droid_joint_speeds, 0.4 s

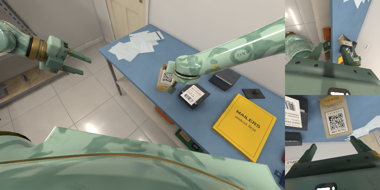R joints 116 19 -128 121 -160 85 -81, 503 -98 990, 69 -6 -72, 10 99 1, 110. L joints 21 102 -24 130 126 -46 70, 394 301 1055, 36 -53 -77, 43 -63 64, 60. Torso joints 346. Base. Camera 128 12 1364, 48 8 -87, 16 -99 0

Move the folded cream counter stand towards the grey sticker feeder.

[0.30, 0.55, -0.13, 0.29, 0.07, -0.20, -0.22, 0.00, 0.00, 0.00, -0.01, -0.01, 0.01, 0.00, -0.01, 0.45, 0.000, 0.000, 0.000, 0.000]
